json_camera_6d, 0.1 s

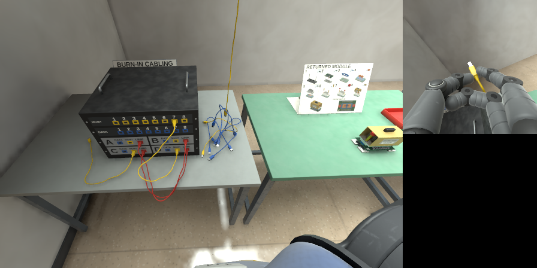R 113 -537 523, -11 -56 82, 86 37 36, 0, tips 0 -3 170, 15 22 178, -15 -24 119. Base. Head -14 46. Camera 1574, 0 -69 -72
{"arm": {"position": [0.113, -0.537, 0.523], "rotation": [0.503, -0.747, -0.435, 0.857, 0.365, 0.364], "gripper": 0.000, "thumb": [0.000, -0.003, 0.170], "index": [0.015, 0.022, 0.178], "middle": [-0.015, -0.024, 0.119]}, "base": [0.000, 0.000, 0.000], "head": [-0.240, 0.806]}

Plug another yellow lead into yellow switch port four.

{"arm": {"position": [0.088, -0.523, 0.555], "rotation": [0.503, -0.746, -0.436, 0.857, 0.365, 0.364], "gripper": 0.000, "thumb": [0.000, 0.013, 0.161], "index": [0.015, 0.002, 0.170], "middle": [-0.015, -0.025, 0.119]}, "base": [0.000, 0.000, -0.001], "head": [-0.238, 0.806]}
